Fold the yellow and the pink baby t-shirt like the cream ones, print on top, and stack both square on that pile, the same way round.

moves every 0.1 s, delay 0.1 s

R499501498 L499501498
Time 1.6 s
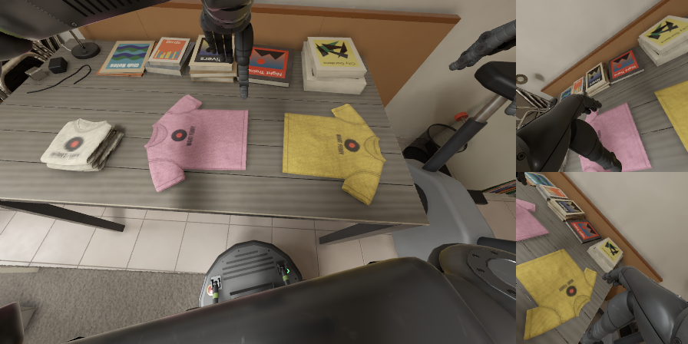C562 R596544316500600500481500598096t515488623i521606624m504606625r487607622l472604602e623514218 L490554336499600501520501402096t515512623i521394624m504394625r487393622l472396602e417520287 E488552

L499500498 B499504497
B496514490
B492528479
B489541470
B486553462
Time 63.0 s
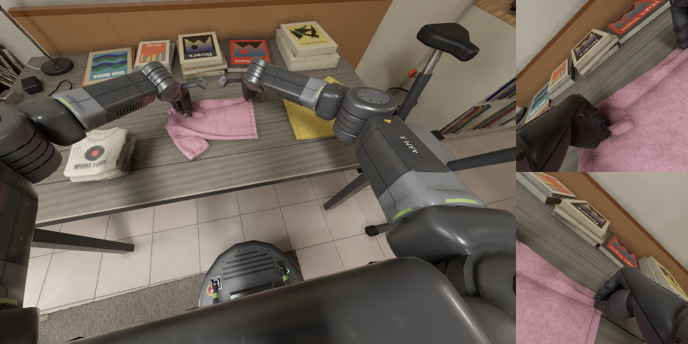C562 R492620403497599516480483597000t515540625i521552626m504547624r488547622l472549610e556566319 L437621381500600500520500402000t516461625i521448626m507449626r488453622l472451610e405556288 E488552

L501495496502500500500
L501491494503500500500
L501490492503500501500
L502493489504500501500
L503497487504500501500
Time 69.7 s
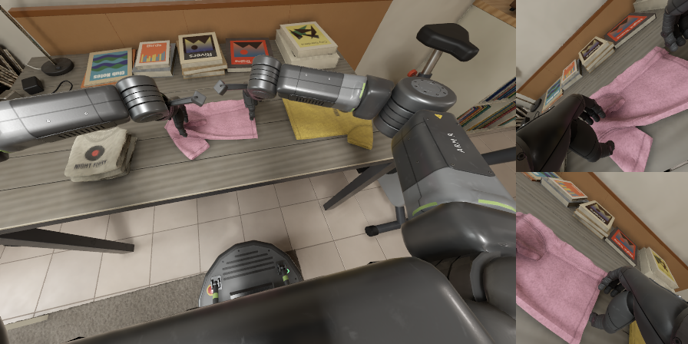C562 R496607367499600504480496598045t515517625i521577625m504577625r487577622l473579609e577558317 L443607347500600502520502402045t515483624i521424625m504423625r487422621l473421609e385547274 E488552

R503504471497500499500 L507504474
R502506473497500499500 L507504476499500500500
R502506478 L505505480
R501504484 L504505485
R501502491499500500500
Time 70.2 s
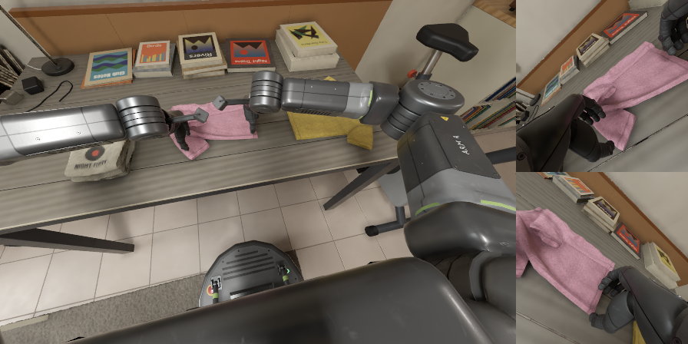C561 R496609355500600501480499598045t515517625i521577625m504577625r487577622l473579609e580559316 L446609336500600501520501402045t515483624i521424625m504423625r487422621l473421609e383548272 E488552

L501502497
hold
R500501500
hold
R500502499t500506500i500495500m500495500r500495500l500496500 L501502500t500499500r500503500l500502500
R499505500 L501505501t500492499i500504500m500502500
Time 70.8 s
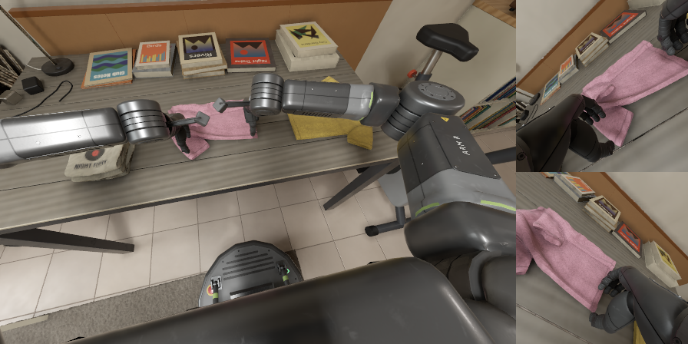C561 R497609354500600500480500598045t515517625i521576625m504577625r487577622l473579609e580559316 L446610336500600501520501402045t515483624i521424625m504423625r487422621l473421609e383548272 E488552

R499509500i500495500m500495500r500495500l500496500 L501509502t500498500i500502500r500501500l500502500
R499513501t500508498i499496499l500497500 L501512503t500494500i500503500r500501500
R499516501t500501500i500499500l500499500 L501516503t500502500i500499500m500502500
R499518501l500499500 L501518502t500502500
R499518501l500499500 L500518501i500499500
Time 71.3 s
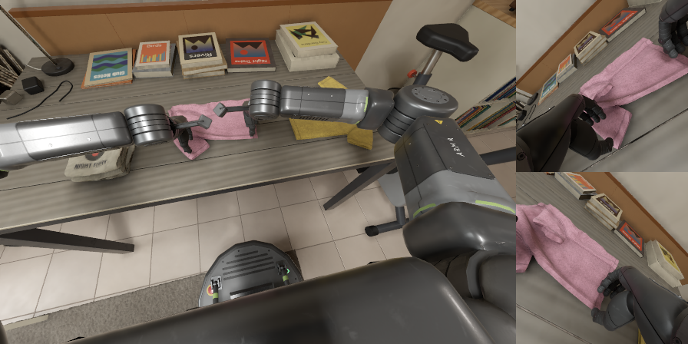C561 R496615355500600499480501598031t515525624i521570625m504571625r487572622l473574609e579563316 L446615337500600500520500402038t515479624i521426625m504425625r487425621l472423609e384552273 E488552

R500517500e498504500 L500517500e503504503
R500514500e499502500 L500515500500500500500
R501512499e499501500 L501511500
R500508499 L500507500
R500504499 L501504499
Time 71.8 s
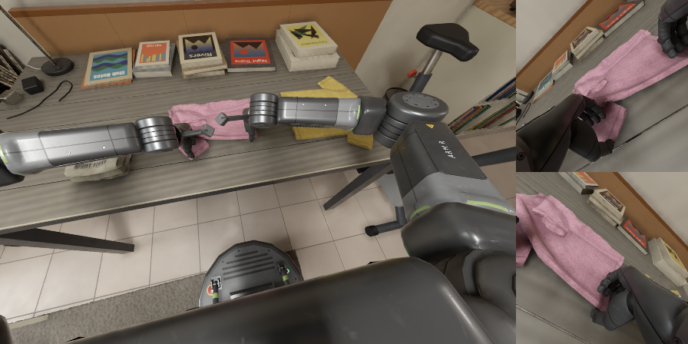C561 R496622355500600500480500598033t515523625i521571625m504571625r487572622l473573609e579565315 L446622338500600500520500402040t515481624i521425625m504426625r487425621l472423609e385554274 E488552

L500502499
hold
hold
R500502500t500506500i500495500m500495500r500495500l500495500 L500502500t500496500i500504500m500504500r500505500l500505500
R500502501 L500502501
R500501502i500495500m500495500r500495500l500495500 L500502502i500504500m500504500l500505500
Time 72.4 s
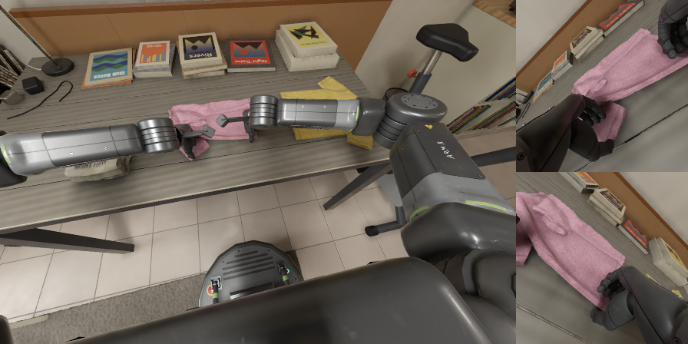C561 R496622356500600500480500598028t515526625i521568625m504568625r487569622l473571609e578565315 L446622338500600500520500402037t515480624i521427625m504428625r487428621l472426609e385554274 E488552

R500501502t500505500i500495500m500495500r500495500l500495500 L500502502t500497500i500504500m500504500r500504500l500505500
R500501502t500504500i500495500m500495500r500495500l500495500 L500502502t500497500i500504500m500504500r500504500l500505500
R500502502t500504500i500495500m500495500r500495500l500495500 L500502502t500496500i500504500m500504500r500504500l500505500
R499502502t500505500i500494500m500495500r500495500l500494500 L500502502i500504500m500504500r500504500l500505500
R499502502t499505500i500495500m500495500r500495500l500495500 L499502502t500496500i500504500m500504500r500504500l500505500
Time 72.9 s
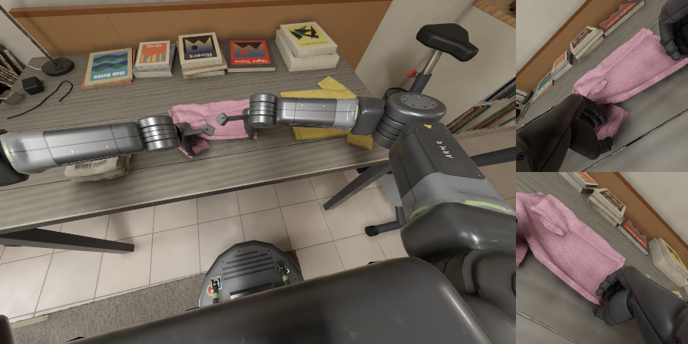C561 R495622357500600500480500598014t516532625i521561626m504561625r487561622l472563609e578565316 L446622340500600500520500402027t515475624i521433625m504434625r488434621l472433609e386554274 E488552

R500501502t499505500i500494500m500495500r500495500l500494500 L499502502t500496500i500504500m500504500r500504500l500505500
R500501502t500505500i500494500m500495500r500494500l500494500 L499502502t500496500i500504500m500504500r500504500l500505500
R500502502t500505500i500494500m500495500r500494500l500494500 Lt500496500i500504500m500504500r500504500l500505500
Rt500506499i500494499m500495500r500494500l500494500 L499502501t500496500i500504500m500504500r500504500l500505500
Rt500507499i500493498m500495500r500494500l500494500 L499502502t500496500i500504500m500504500r500504500l500505500
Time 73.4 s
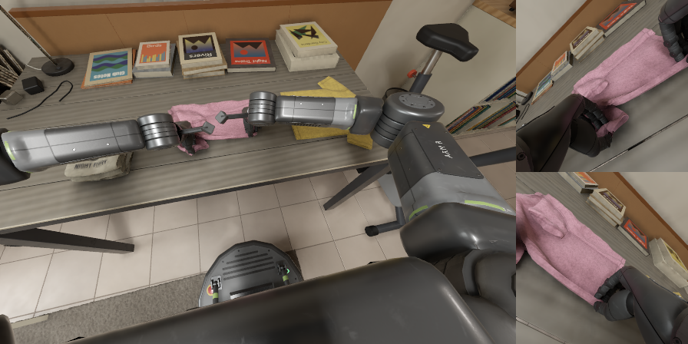C561 R495622358500600500480500598000t515538625i521553626m504554625r487554622l472555610e577565316 L446622341500600500520500402017t515471624i521439625m504440625r488440621l472440609e386554275 E488552

Rt500506500m500494500r500495500 L499502502t500496500i500504500m500504500r500504500l501505500
Rt500505498i499497499m500499499 L500502501t500495500i500504500m500504500r500505500l501506500
Rt502519493i498490497m501495498 L500502500t500495500i500504500m500504500r500505500l500506500
Rt504533485i497483493m501492495 L500502500t500495500i500505500m500504500r500505500
Rt505541478i497478489m501489494 Lt500495500i500505500m500504500r500505500
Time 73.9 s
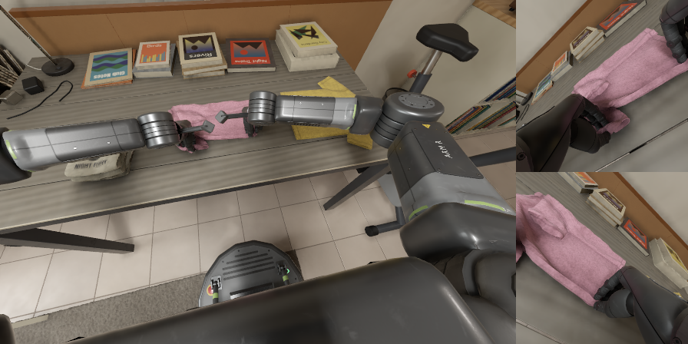C561 R495622358500600500480500598000t514539626i521551626m504551625r487547622l472549610e577565316 L446622342500600500520500402005t515465624i521445625m504446625r487447621l472449609e386554275 E488552

Lt500495500i500505500m500505500r500505500
Rt505539479i494479490 Lt501493500i500506499m500505500
Lt501496499i500503499m500501500
Lt502481493i499511496m501505497
Lt504467485i498518492m501509495
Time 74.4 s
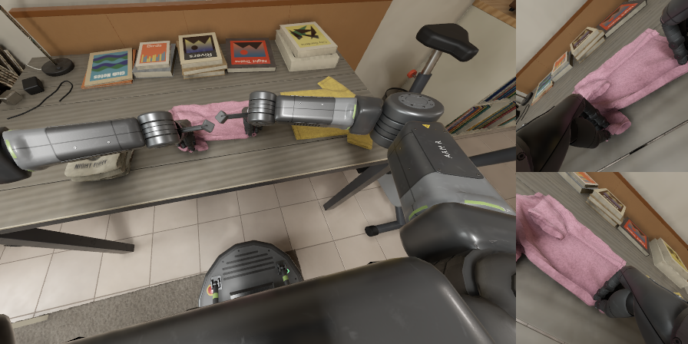C561 R495622358500600500480500598000t514541625i522550626m503550625r487547622l472549610e577565316 L446622342500600501520500402000t514464626i521449626m504450626r487453622l472451609e386554275 E488552

Lt506459479i497522489m501512494
hold
R501500500 L500501499
R500498501499500500500 L500497500
R500496502498500499500 L499492501499500500500
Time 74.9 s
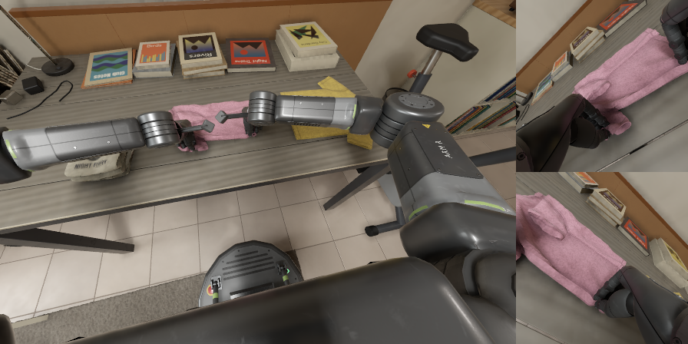C561 R495622358500600499480501598000t514541625i522550626m503550625r487547622l472549610e577565316 L446622342500600500520500402000t515461625i522448626m504450626r487453622l472451609e386554275 E488552

R500493502497500499500 L499487502
R500491503496500499500 L499484504499500500500
R500490505495500499500 L499482506498500500500
R499491506494500499500 L498483509498500499500
R499493507493500499500 L498485511497500499500e504486504
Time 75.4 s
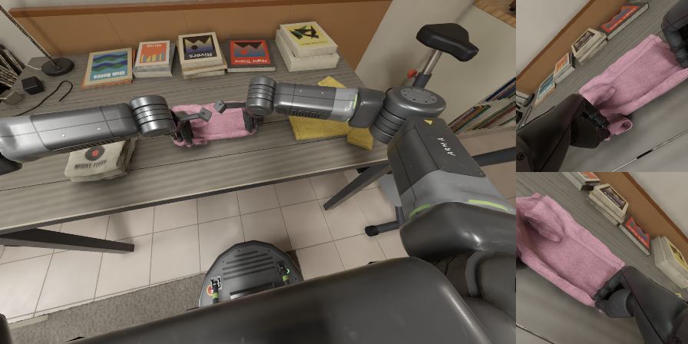C561 R495618360502600492480508598000t514542625i522551626m503550625r487547622l472549610e576563317 L445615344500600498520498402000t515461625i522448626m504450626r487453622l472451609e386551275 E488552

R499494508493500499500 L497486513
R499494509493500498500 L497486515497500500500
R499494510492500498500 L497488517497500500500
R498495511492500498500 L496490518497500499500
R499497511492500499500 L495494519497500499500
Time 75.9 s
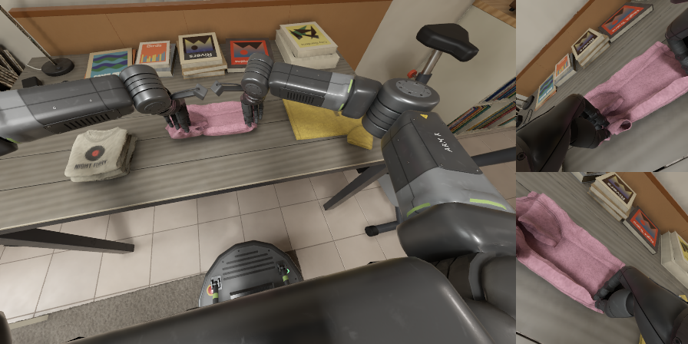C561 R495615364505598479481521596000t514542625i522551626m503550625r487547622l472549610e571560318 L444608352501600493520493402000t515461625i522448626m504450626r487453622l472451609e389546277 E488552

R499499510493500499500 L495497519497500499500
R499500510493500498500 L496500519497500500500
R499502510493500498500 L496502519497500500500
R498503510493500498500 L495504520497500499500
R499503509493500499500 L495505520497500499500
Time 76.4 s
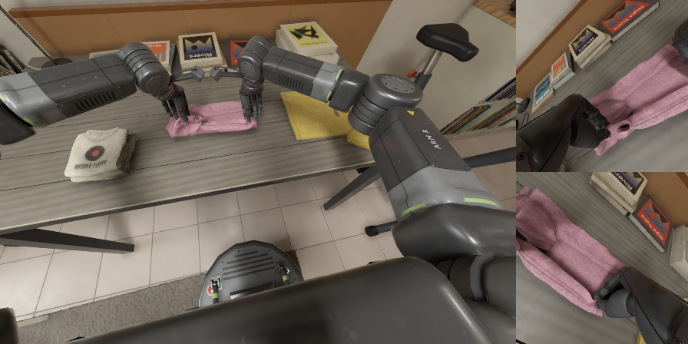C562 R494614370508593465481536592000t514542625i522551626m503550625r487547622l472549610e561559320 L441607362503599486520486403000t515461625i522448626m504450626r487453622l472451609e395547283 E488552

R499503508494500499500 L496506519498500499500e516501512
R500504507494500499500 L496507518498500500500
R499505506495500499500 L496508517498500500500
R500506506495501499500 L497511515498500500500
R500507505496500499500 L498513514
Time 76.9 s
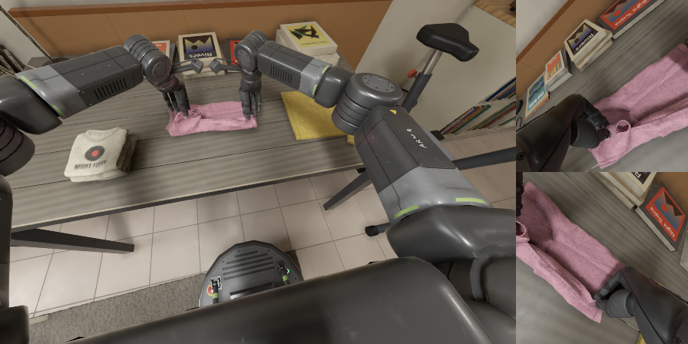C562 R493616373509589455482545587000t514542625i522551626m503550625r487547622l472549610e552559320 L439611372504598482520481404000t515461625i522448626m504450626r487453622l472451609e403549288 E488552

R500507504496500499500 L498514512499500500500
R500506502497500499500 L498512510
R500505501 L498510507
R500503500499500499500 L499507503500500500500
R500502500 L500503501
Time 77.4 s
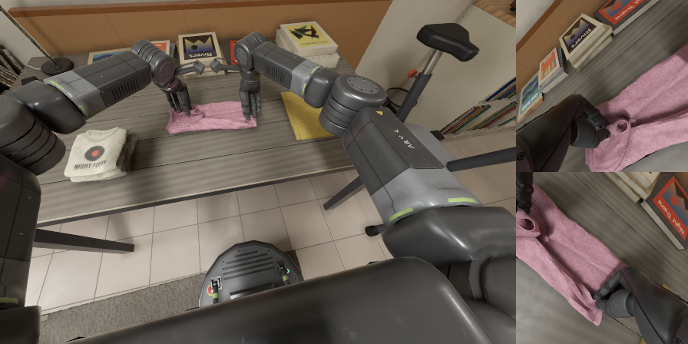C562 R493619375510587451483550585000t514542625i522551626m503550625r487547622l472549610e547560319 L438616376504598480520480404000t515461625i522448626m504450626r487453622l472451609e408553290 E488552

R501501499500500500500
L500501499
hold
hold
R500500499
R500500500
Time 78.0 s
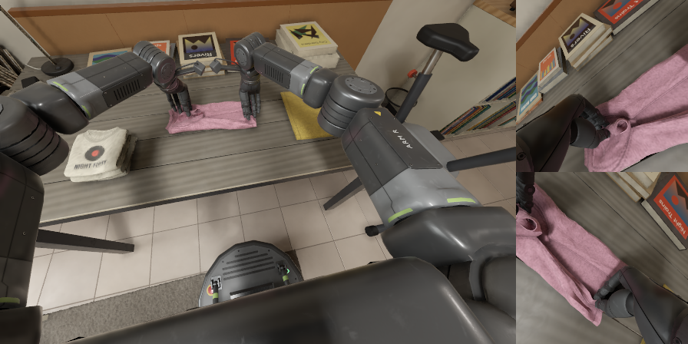C562 R493619375510587451483550585000t514542625i522551626m503550625r487547622l472549610e546560319 L438616376504598480520480404000t515461625i522448626m504450626r487453622l472451609e409553290 E488552

L500501498
R500501501 L501501496499500500500
R500502502 L501502495
R500502502 L501502495499500500500
R499502502 L501502494499500500500
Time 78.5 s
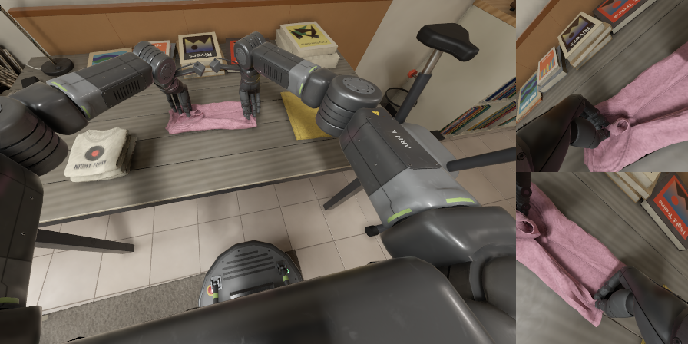C562 R493619376510586451483550585000t514542625i522551626m503550625r487547622l472549610e544560319 L438617375504598479520479404000t515461625i522448626m504450626r487453622l472451609e408554290 E488552

R500502503 L501502494498500499500
R500501503 L501502494
R500501502 L501502495
R499501501 L501502496499500500500
hold
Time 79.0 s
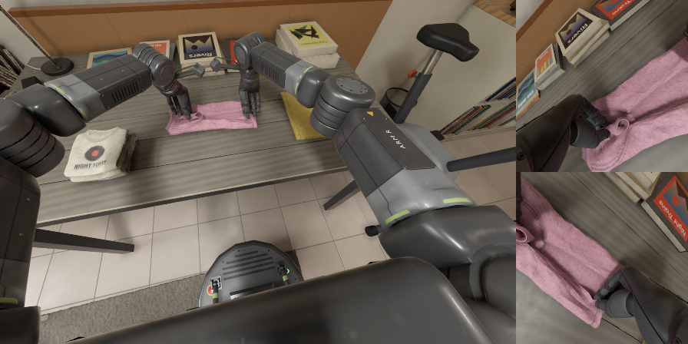C562 R493620378510586451483550585000t514542625i522551626m503550625r487547622l472549610e541560319 L439618373505597477519477405000t515461625i522448626m504450626r487453622l472451609e407554289 E488552

hold
hold
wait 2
R502500498
hold
hold
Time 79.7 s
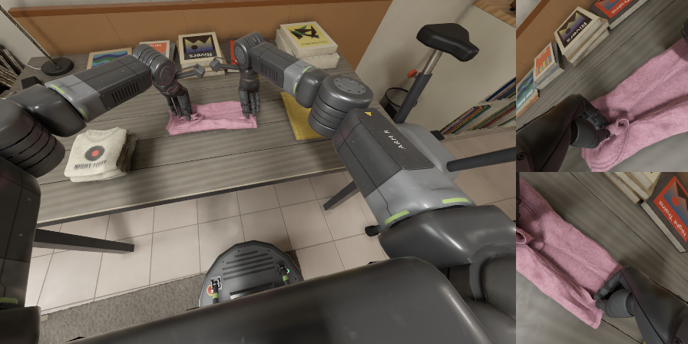C562 R493620378510587451483550585000t514542625i522551626m503550625r487547622l472549610e542560319 L438618373505597476519476405000t515461625i522448626m504450626r487453622l472451609e407554289 E488552

hold
R501500500503500501500t506537480l500501500 L500501500t505462480
R500499501506500501500t504525488i498487494m502497497r500506501l499505501 L500501501t503473487i498513494m500503496r499494501l499494501
R501498501509500502500t502500497i499507500m501511500r499516501l498516501e520496503 L500500502501500500500t501498497i499495499m500490499r500487501l498486501
R500498501511500502500t501481500i500518500m501516500r499523500l500523500 L500500502502500501500t500515499i499483500m500484500r500478501l499479501
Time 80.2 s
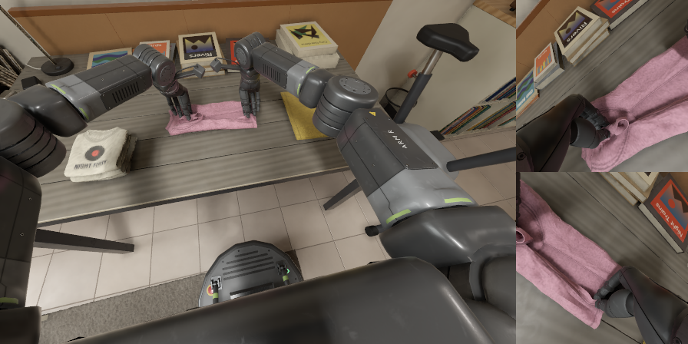C562 R493619378510589455482546587000t514543624i523552626m504552625r487550622l471552610e547560319 L438618373505597476519476405000t515460625i523447626m504449626r487450622l471448610e408554290 E488552

R501499500513500503500t501477500i499520499m500514499r500518499l501517499 L499500502503500501500t500520500i499481499m501480500r500484500l501480499
R500500500514500503500t500479501i498516499m500513500r501510499 L500501502503500501500t500519501i499483499r501492499l503492499
R500500501515500504500t500492500i498506499r501504499l501505499 L500500502504500500500t500508501i499493500m500493500r500494499l502495499
R499500502515500504500i499501500m500504501 L500500502504500501500t500501500i500499500
R499500503513500503500t500501500 L499500502505500501500
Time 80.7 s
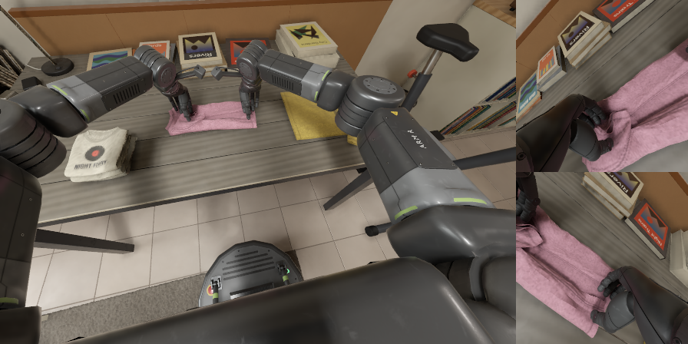C562 R492619380505597478480523595037t515521624i521573625m504572625r487571621l472573609e559561319 L438618375504598482520481404038t515480624i521427625m504428625r487430622l473427610e407554289 E488552

R499500504510500502500r500501500 L499500503505500501500t500499500r500499500
R498501507509500502500 L499500505505500501500
R498501509508500502500 L499499507505500501500
R498499510507500502500 L499496509505500501500e503495502
R498495510507500501500e499495501 L498493509505500501500
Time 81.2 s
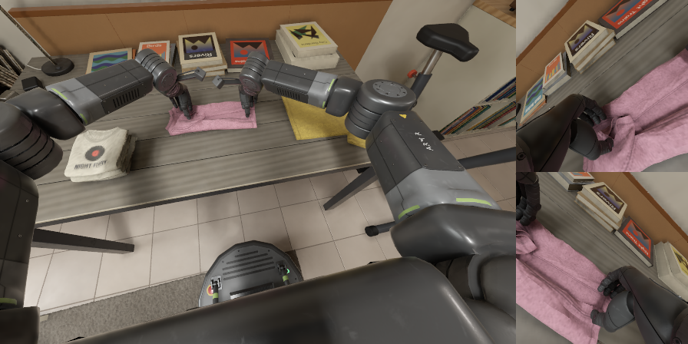C562 R491619385501600494480506598036t515522624i521572625m504572625r487572621l472575609e562562319 L437617378502599490520489403036t515479624i521428625m504428625r487428622l473426609e406554289 E488552

R499489508505500501500e498491502 L498487508505500501500
R499482506 L498483505505500501500
R500475502 L500476501505500501500
R500471498 L501475498505500501500
R501479497 L501481498
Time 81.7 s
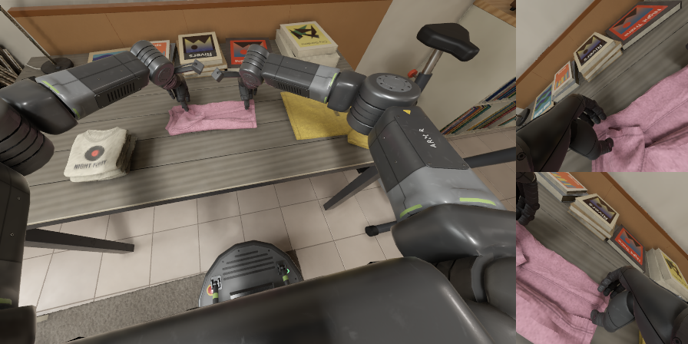C562 R491611388500600500480500598036t515522624i521572625m504572625r487572621l472575609e562557320 L437609382501600498520498402036t515479624i521428625m504428625r487428622l473426609e404549288 E488552

L500493498
hold
R500501499 L500501499
hold
hold
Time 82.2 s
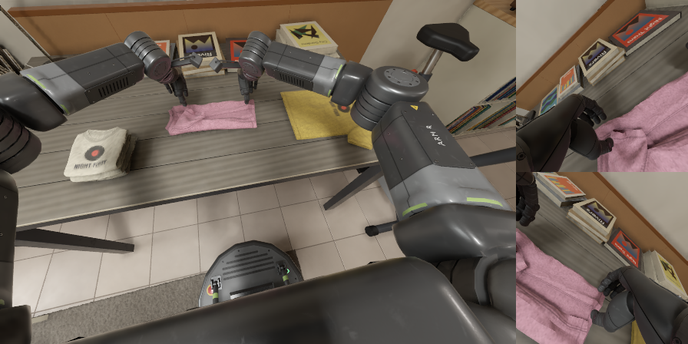C562 R491607388500600500480500598036t515522624i521572625m504572625r487572621l472575609e563556320 L437606381500600500520500402036t515479624i521428625m504428625r487428622l473426609e403548288 E488552

hold
hold
hold
R500501498 L501501498 B501501499
R500500497 L501501496 B503502499
R501501496 L501501494500499500500 B504503498
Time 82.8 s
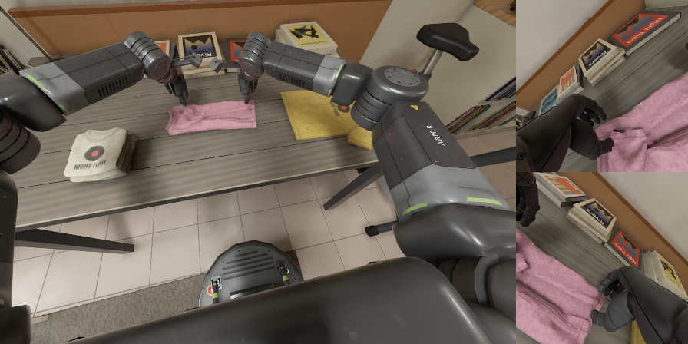C562 R491607387500600500480500598036t515522624i521572625m504572625r487572621l472575609e563556320 L437606381500600500520500402036t515479624i521428625m504428625r487428622l473426609e403548288 E488552

R501501495500499500500 L500501494 B505503497
R502501493 L501500492 B506504496
R502500492500499500500 L502499491501499500500 B507505496
R502500491 L502500489 B508506496
R501500491500499500500 L502501488500499500500 B509506495
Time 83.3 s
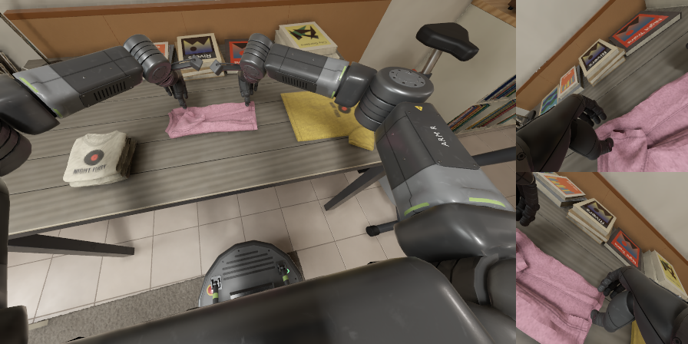C562 R491607384500600500479500598036t515522624i521572625m504572625r487572621l472575609e565556319 L437606377500600501522501402036t515479624i521428625m504428625r487428622l473426609e400548286 E488552

R502500490 L502501487e495493497 B510507495
R504501489500498500500 L504501486500498500500 B511508494
R505500487 L505499485 B511509494
R506498485500498500500e506496499 L507497482500498501500 B511509493
R508494481 L508493478 B510509493
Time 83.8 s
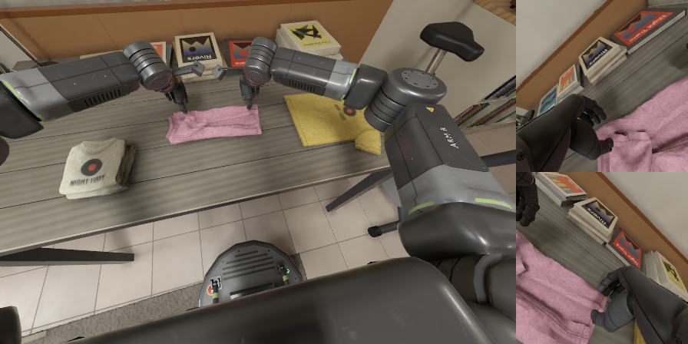C562 R494607377500600499477501597036t515522624i521572625m504572625r487572621l472575609e573555313 L440607369501600500524500403036t515479624i521428625m504428625r487428622l473426609e400545278 E488552

R508492479501498500500 L509492475500499501500 B511509491
R507495479 L508495476500499500500 B512509490
R503498482500498500500 L506498479500498500500 B514509491
R501499483500498500500 L503501480 B515510493
R501499484500498500500 L504500481500498500500 B516510494
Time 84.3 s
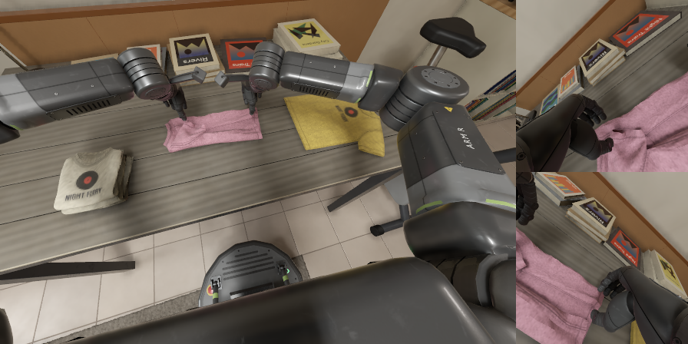C563 R496605367500600500474500596036t515522624i521572625m504572625r487572621l472575609e578552310 L442604357500600501527501404036t515479624i521428625m504428625r487428622l473426609e392542272 E488552

R503500484500498500500 L504500481 B516510494
R504501485500498500500 L506500482499499500500 B516510493
R505501486499498500500 L506501483499499500500 B515509493
R504501486499498500500 L506501483499498500500e506503506 B514509493
R503500487e495502502 L505501484 B513509493
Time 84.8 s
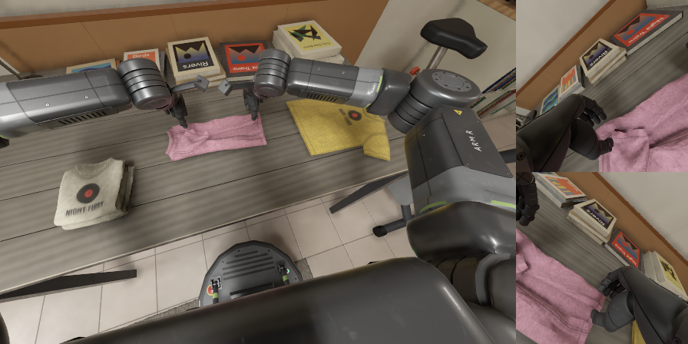C563 R498605360500600500470500596036t515522624i521572625m504572625r487572621l472575609e583553309 L444604349500600500530500404036t515479624i521428625m504428625r487428622l473426609e390541270 E488552

R504500487500499500500 L505500485500498500500 B512508493
R503499488500498500500 L504500486 B511507494
R503502489 L505501487500499500500 B510507495
R503501490 L505501488 B509507495
R503501491500499499500 L504501489499499500500 B508506496
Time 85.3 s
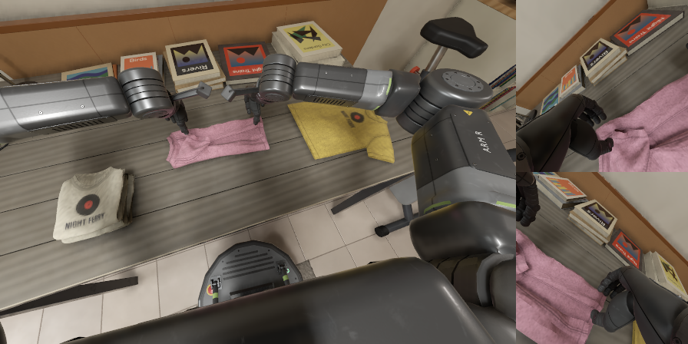C563 R499605355500600500468500595036t515522624i521572625m504572625r487572621l472575609e586552307 L446604343500600501532501405036t515479624i521428625m504428625r487428622l473426609e389541269 E488552

R502500492 L503501490 B507505496
R502500493500499500500 L503500491500499500500 B506504497
R502500494 L502500493 B504503497
R502501495 L502501494 B503502498
R501501495
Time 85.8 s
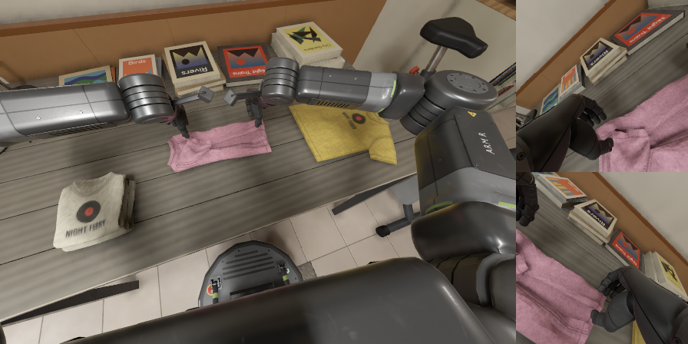C563 R500605353500600500467500595036t515522624i521572625m504572625r487572621l472575609e588552307 L447604339500600501533501406036t515479624i521428625m504428625r487428622l473426609e389541269 E488552

hold
L501500498
hold
hold
hold
R502500497500498500500t500501500i500499500m500499500r500499500l500499500 L500500499500503500500t500499500i500501500m500501500r500501500l500501500
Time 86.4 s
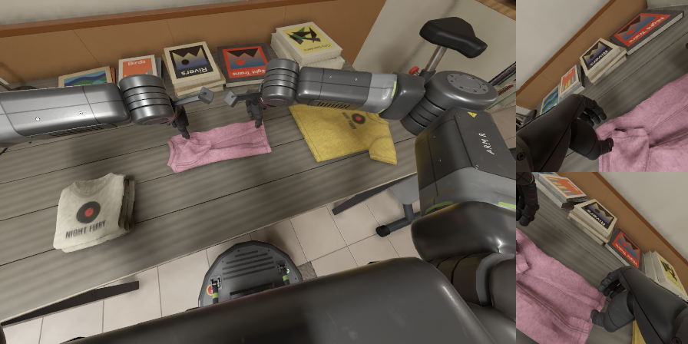C563 R500605353500600500467500595036t515522624i521572625m504572625r487572621l472575609e588552307 L447604339500600501533501406036t515479624i521428625m504428625r487428622l473426609e389541269 E488552

R504499495500495500500t500504500i500498500 L501499501500506500500t500495500i500502500
R506499493500491500500t500501500i500499500 L503499503500509500500t500499500i500501500
R507499492500488500500 L505499504500512500500
R507499492500485500500 L507499505500514500500
R508499491500484500500 L508499507500516500500
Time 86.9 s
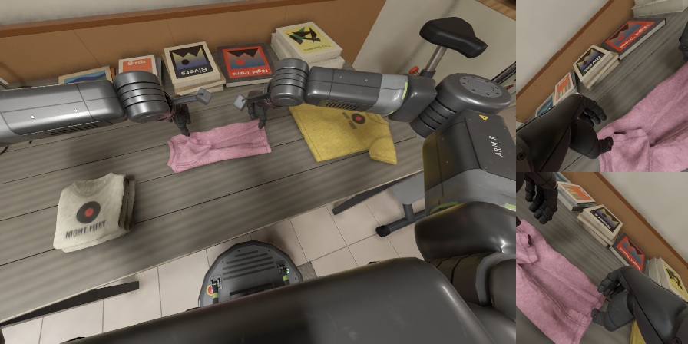C563 R503604351500600500455500589033t515523624i521571625m504571625r487571621l472574609e592552305 L448603341500600500519500402033t515477624i521429625m504429625r487429622l473427609e388541268 E488552

R508499490500484500500 L510499508500517500500
R507500490500484500500 L511500507500517500500
R506500490500483500500 L512500507500517500500e511504511
R506500491500483500500 L513500507500517500500e512503512
R506500491500483500500 L514499507500517500500
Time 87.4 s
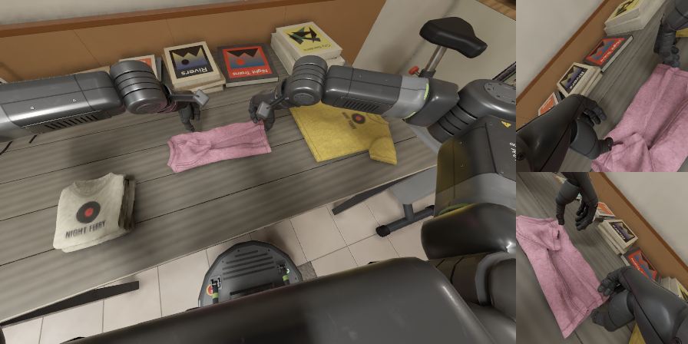C563 R506604346500600500429500571033t515523624i521571625m504571625r487571621l472574609e600552300 L454602346500600500487500401033t515477624i521429625m504429625r487429622l473427609e389540269 E488552

R505500491500483500500e498500501 L516500506500517500500
R504500491500484500500 L516500506500516500500
R503500490500484500500 L517501505500517500500
R503501490499483500500 L518501504500517500500
R502501491500482500500 L519501504500517500500
